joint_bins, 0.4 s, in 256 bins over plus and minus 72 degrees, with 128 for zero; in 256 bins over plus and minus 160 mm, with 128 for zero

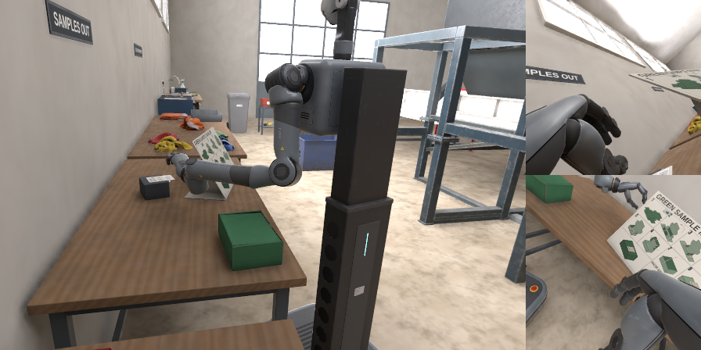R joints 65 61 -84 107 98 -45 -32, 495 -110 155, -10 -13 -99, 10 98 -14, 82, tips 17 -3 124, 28 96 125, 6 96 125, -17 97 121. L joints -23 3 35 104 127 -32 -103, 462 477 170, 88 9 -46, -45 -14 -88, 26, tips 17 -26 124, 25 -68 125, 6 -68 124, -14 -68 121. Torso joints 791. Base. Camera -876 816 563, 83 -47 -30, -48 -88 4

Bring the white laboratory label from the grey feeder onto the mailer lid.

128 128 128 128 128 128 128 218 128 128 128 128 128 128 128 128 128 128 128 128 134 126 129 121 127 125 124 72 128 129 128 128 127 128 128 128 128 128 127 128 128 128 128 128
